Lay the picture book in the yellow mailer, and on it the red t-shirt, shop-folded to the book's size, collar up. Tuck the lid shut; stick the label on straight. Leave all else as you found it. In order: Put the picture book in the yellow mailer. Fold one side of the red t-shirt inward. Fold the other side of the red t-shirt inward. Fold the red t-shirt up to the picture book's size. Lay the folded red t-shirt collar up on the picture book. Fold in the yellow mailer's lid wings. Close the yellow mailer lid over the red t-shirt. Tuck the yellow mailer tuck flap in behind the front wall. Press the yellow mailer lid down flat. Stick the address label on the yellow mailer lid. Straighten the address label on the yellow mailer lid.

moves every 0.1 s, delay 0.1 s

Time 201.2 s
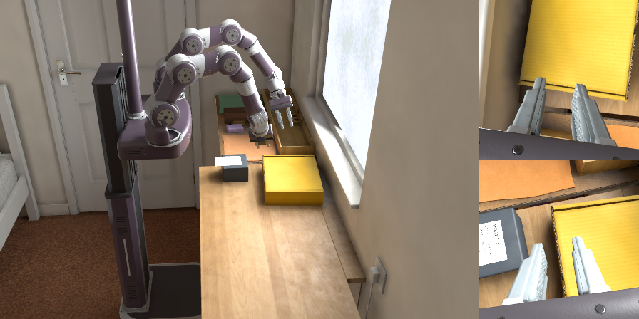C531 R526755710512581558599484501032e488647665 L552747733527585455405531501029e490648750

L499499500500500500497 B498500500
B491500500
L498498499500500499497 B480500500
B468500500
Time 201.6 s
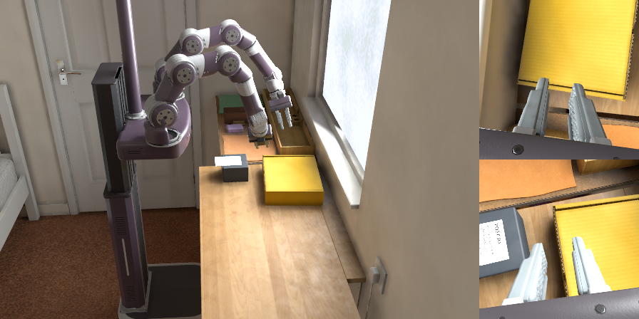C531 R524755710512581558599484501032e486647664 L550748733527585454405530501023e488648750

L494497499500500500497 B457500500
B448500500
L497498499500500499497 B443500501
B439500501
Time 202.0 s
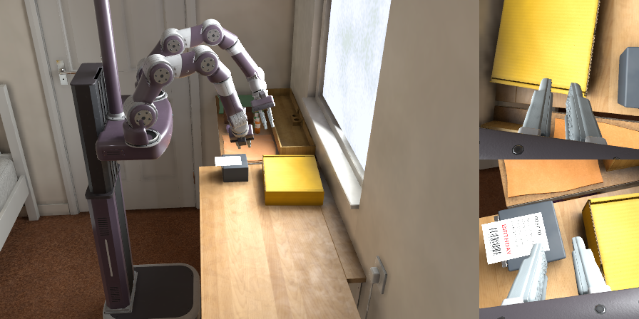C531 R503755708512581558599484502032e468647663 L529747731527585454405531501017e470647749

L501500500500500500497 B436500500
B437500500
L499499499500500500497 B440500501
B446501501
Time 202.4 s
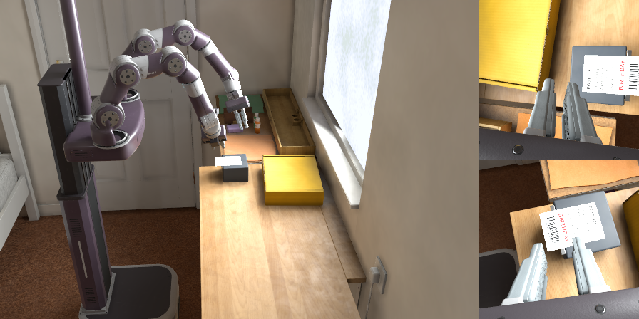C531 R476755706512581558599484502032e441647661 L501747729528585454405531500011e443648747

L500500499500500500497 B454501500
B462500500
L502500500500500500497 B473500500
B486500500
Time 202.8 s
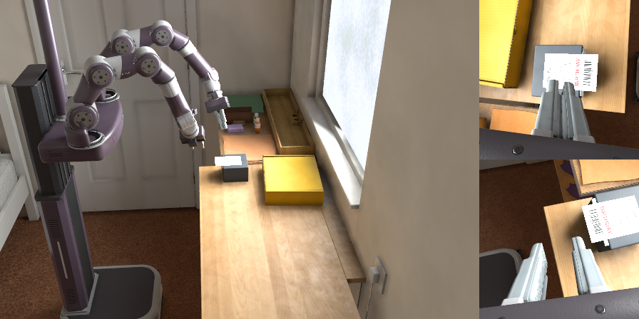C531 R456755705512581558599484502032e421647660 L482747728528584454405531500000e422648745

hold
hold
hold
hold
